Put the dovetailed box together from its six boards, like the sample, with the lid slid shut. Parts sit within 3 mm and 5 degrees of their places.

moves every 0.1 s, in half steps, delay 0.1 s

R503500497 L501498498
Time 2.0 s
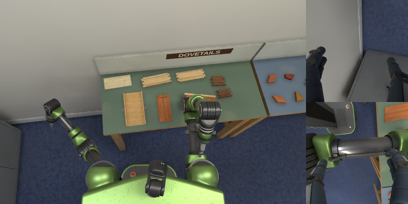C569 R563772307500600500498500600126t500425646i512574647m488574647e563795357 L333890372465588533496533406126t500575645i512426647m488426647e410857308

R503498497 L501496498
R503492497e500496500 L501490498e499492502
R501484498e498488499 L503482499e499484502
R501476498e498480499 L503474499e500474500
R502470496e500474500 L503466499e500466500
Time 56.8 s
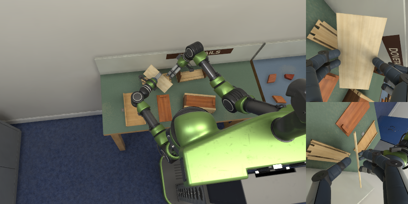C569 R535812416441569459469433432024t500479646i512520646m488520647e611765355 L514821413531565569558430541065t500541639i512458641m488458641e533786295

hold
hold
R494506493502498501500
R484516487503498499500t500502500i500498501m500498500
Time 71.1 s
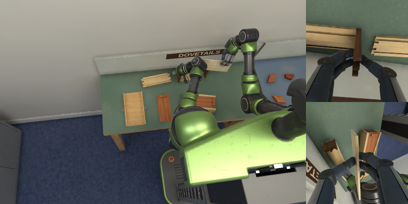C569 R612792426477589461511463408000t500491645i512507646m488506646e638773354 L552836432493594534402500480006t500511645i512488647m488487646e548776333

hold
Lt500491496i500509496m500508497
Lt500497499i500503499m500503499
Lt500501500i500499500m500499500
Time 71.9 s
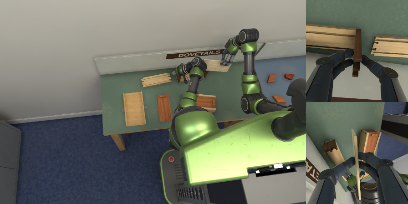C569 R612792426477589461511463408000t500490645i512506645m488506646e638773354 L552836432493594534402500480012t500514645i512485647m488485646e548776333

L500498500i500492500m500492500
hold
Lm500498500
hold
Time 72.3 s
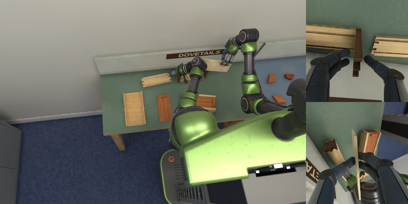C569 R612792426477589461511463408000t500490645i512506645m488506646e638773354 L552836432493594534402500480031t500525645i512476647m488476647e548775334

hold
L499494497
L499482497
L500466496500502500500
L498448495498504499500
L496436490496508498500t500504500i500496500m500496500
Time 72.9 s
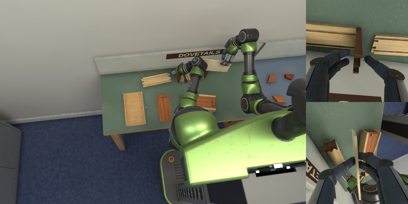C569 R612792426477589461511463408000t500490645i512506645m488506646e638773354 L552834432493594534402500480031t500525645i512476647m488476647e548776333

L489438474492520499500t500513500i500488500m500488500
R496500498 L484450456487536499500t500520500i500480500m500480500
R482508501503498497500 L476470444483552499500t500522500i500478500m500478500
R463516506509492493500 L468488441480562500500
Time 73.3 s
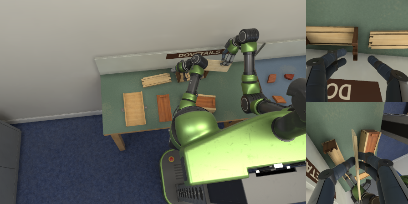C569 R612792426477589461511463408000t500490645i512506645m488506646e638773354 L551823428498595530400500491052t500536646i512466647m488466647e546778329

R431534514520484484500 L466502447480568500500
R402548521526478479500 L462510456482570501500
R390558525530476476500 L462514471484570502500
R394560525527478477500 L462518482485570505500m500499500
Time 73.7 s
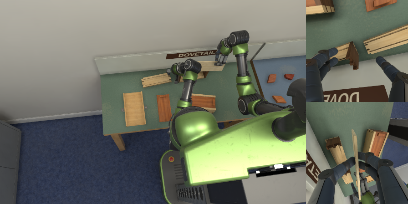C569 R602798429487594468516471406000t500490645i512506645m488506646e632773353 L546822418507598517405502531082t500550646i512451647m488451647e541782319

R419558518522482483500 L460522496489570506500
R445554512518488488500 L460524507492570508500
R472542505 L459528520494568508500
R488528502505498498500 L459532530495566511500
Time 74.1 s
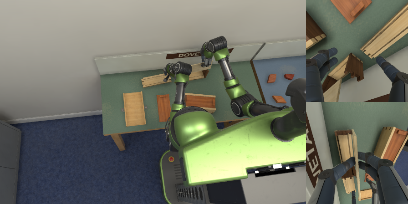C569 R587808433502598481524481405000t500490645i512506645m488506646e624773351 L538827417510599505427503568083t500551646i512451647m488451647e538783316

L457540545497564512500
R501504498 L458546554499562513500
L465542548500550511500
L474534537501536509500
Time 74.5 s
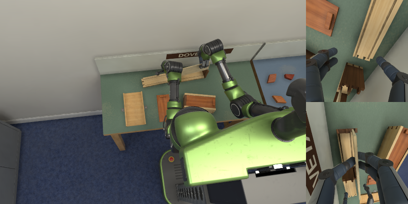C569 R585812434503599483525483405000t500490645i512506645m488506646e624773350 L532833423505600500456502590083t500551646i512451647m488450647e535781322

L485518520502520505500
R502498496
hold
L501498498
